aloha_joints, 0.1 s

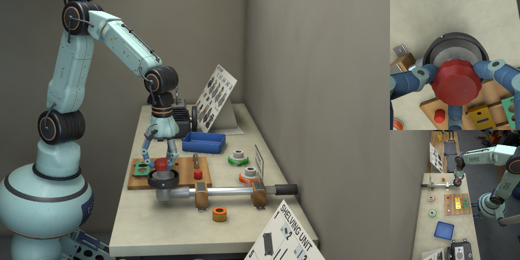R joints 33 1 112 7 58 -167, 328 -209 141, -1 0 -100, -65 76 1, 47, tips 0 -30 146, 29 14 146, -27 16 146. Torso joints 143. Base. Camera 452 -1462 673, -2 95 -32, 100 2 -1
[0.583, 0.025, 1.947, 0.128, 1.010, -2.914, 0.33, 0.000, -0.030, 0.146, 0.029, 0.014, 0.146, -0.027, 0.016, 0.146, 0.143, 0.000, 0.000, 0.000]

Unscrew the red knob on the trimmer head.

[0.585, 0.019, 1.945, 0.128, 1.017, -2.899, 0.28, 0.000, -0.031, 0.146, 0.030, 0.014, 0.146, -0.028, 0.016, 0.146, 0.143, 0.000, 0.000, 0.000]
